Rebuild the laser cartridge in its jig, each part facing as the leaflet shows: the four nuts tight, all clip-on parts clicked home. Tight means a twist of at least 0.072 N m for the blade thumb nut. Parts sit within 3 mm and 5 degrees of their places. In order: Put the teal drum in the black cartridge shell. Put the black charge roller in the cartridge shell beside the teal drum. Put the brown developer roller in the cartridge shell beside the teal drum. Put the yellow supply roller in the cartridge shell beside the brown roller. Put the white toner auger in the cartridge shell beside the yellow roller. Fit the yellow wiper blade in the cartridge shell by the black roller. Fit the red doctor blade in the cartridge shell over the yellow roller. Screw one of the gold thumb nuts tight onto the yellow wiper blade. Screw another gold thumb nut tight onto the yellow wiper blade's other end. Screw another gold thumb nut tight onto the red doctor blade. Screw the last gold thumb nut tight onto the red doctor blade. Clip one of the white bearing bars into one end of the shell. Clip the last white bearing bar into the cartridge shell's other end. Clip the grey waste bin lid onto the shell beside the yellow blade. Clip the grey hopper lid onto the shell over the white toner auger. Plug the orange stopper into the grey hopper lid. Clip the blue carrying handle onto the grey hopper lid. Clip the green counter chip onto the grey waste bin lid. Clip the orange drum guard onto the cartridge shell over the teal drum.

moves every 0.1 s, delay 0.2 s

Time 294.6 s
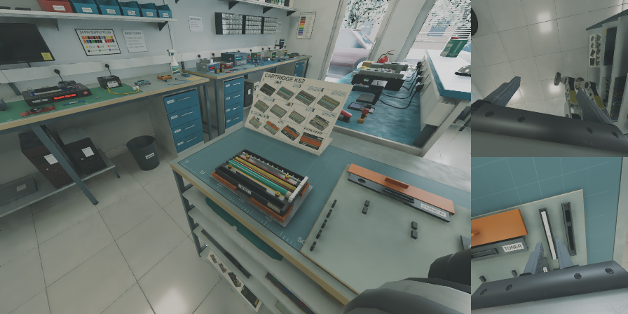C536 R658594309500600500575500434025e617540249 L375557253500600500591500542110e379506181 E475537

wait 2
R499507499
R499514499
R500517499
R500516500
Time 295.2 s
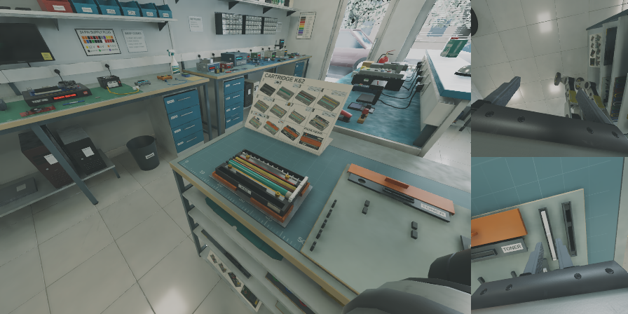C536 R657597308500600500575500434025e617541248 L375557253500600500591500542110e379506181 E475537

R499514500e499508500
R499511500
R500506500
R501502500
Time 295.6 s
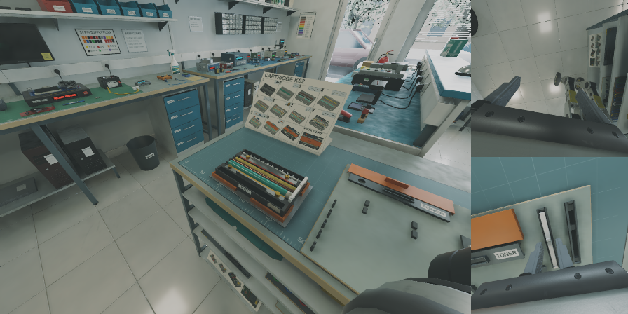C536 R657603308500600500575500434025e617544248 L375557253500600500591500542110e379506181 E475537

hold
R500500500
R500500500500501500475
hold
R500500500500500500500
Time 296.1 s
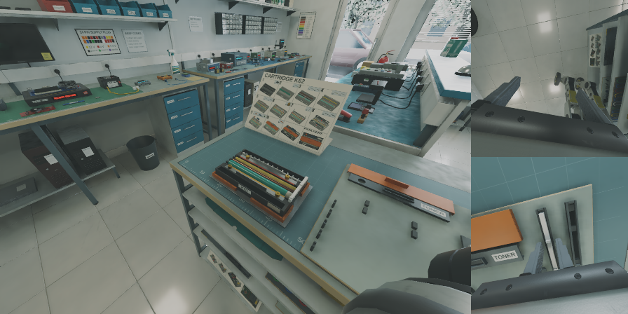C536 R657604308500600500575500434025e617544248 L375557253500600500591500542110e379506181 E475537

hold
hold
hold
hold
hold
